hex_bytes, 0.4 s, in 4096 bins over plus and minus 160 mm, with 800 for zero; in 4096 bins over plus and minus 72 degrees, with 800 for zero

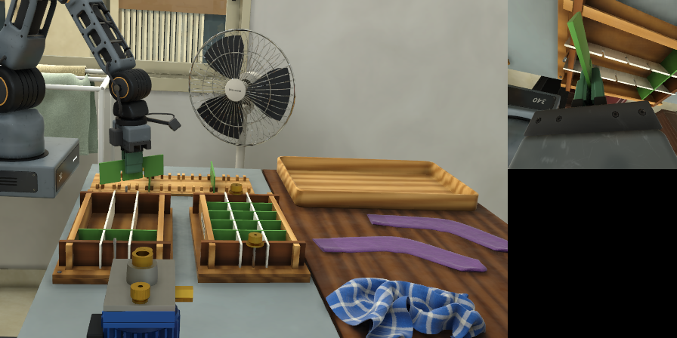R -251 416 1432, 3 100 3, 55 0 -83, 3. Base. Camera 563, 2 27 96, 100 -7 0

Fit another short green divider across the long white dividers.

5CFBA07EB7EE8049D7FF2800800800
